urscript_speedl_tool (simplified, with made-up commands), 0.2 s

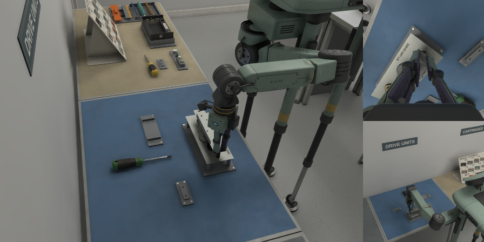R 136 711 706, 0 100 0, -60 0 -80, 13. Base. Camera 814, 2 66 76, 100 -2 0

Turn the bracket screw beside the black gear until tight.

speedl(in_tool([0.000, 0.003, 0.000, 0.00, 0.00, -2.17]), a=5)
rq_move(228)
set_base([0.000, 0.000, 0.00])
